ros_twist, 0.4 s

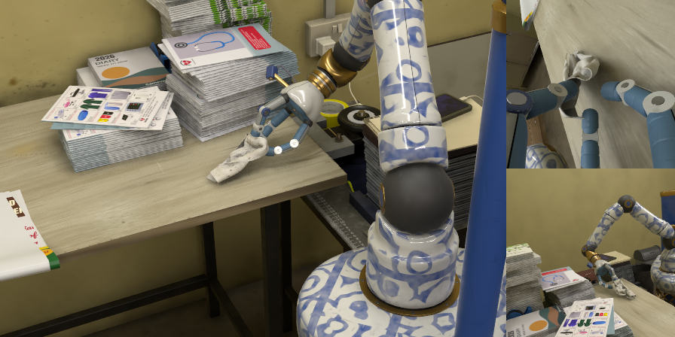R 412 -257 802, 51 68 -52, -32 -42 -85, 27, tips 0 -23 147, 18 10 146, -18 10 146. Camera -121 1049 1648, 33 -77 -54, -93 -37 -4

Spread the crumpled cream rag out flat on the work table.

twist: {linear: {x: -0.020, y: -0.028, z: 0.045}, angular: {x: -0.47, y: 0.35, z: 0.01}}
gripper: {position: 0.078}
thumb: {thumb_x: 0.000, thumb_y: -0.041, thumb_z: 0.002}
index: {index_x: 0.039, index_y: 0.024, index_z: 0.002}
middle: {middle_x: -0.038, middle_y: 0.025, middle_z: 0.002}
